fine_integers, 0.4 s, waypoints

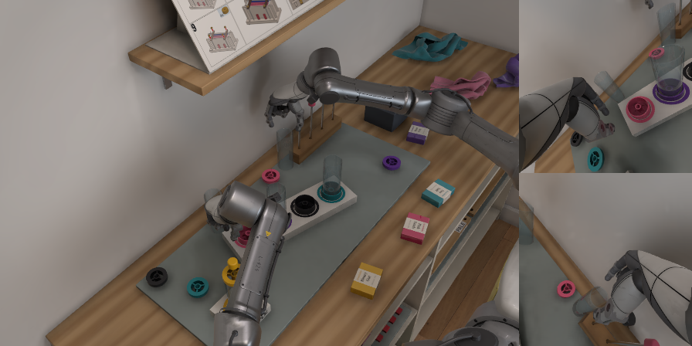R 811 -179 176, 0 0 -100, 94 33 0, 42, tips 12 11 134, 16 91 136, 7 47 80, -11 43 71. L 699 183 136, 0 0 -100, -96 28 0, 9, tips 16 -33 134, 17 -68 136, 7 -47 81, -11 -44 71. Base. Camera 92 701 1084, 50 -52 -69, -76 -64 -6
81125,-17927,17639,18205,25599,20,4172,1208,1086,13384,1623,9064,13577,691,4692,8023,-1109,4336,7103,69868,18301,13574,-18907,25077,-4,895,1563,-3265,13387,1657,-6842,13569,686,-4718,8056,-1084,-4371,7117,0,0,0

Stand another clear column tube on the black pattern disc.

81664,-18506,16620,18073,25727,3,4175,1217,1045,13390,1621,9043,13577,693,4693,7975,-1111,4335,7113,69871,18314,13568,-18908,25079,0,871,1597,-3276,13393,1642,-6771,13561,665,-4643,8011,-1082,-4371,7127,3,-9,-2
